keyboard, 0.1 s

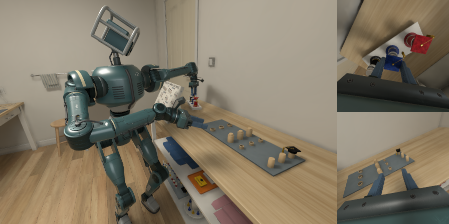R 143 293 628, 94 34 6, 5 3 -100, 48. L 234 359 1463, 0 100 -1, -66 0 -75, 41. Base. Camera 484, -2 34 94, 100 5 0

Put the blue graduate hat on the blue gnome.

L> f2 x1
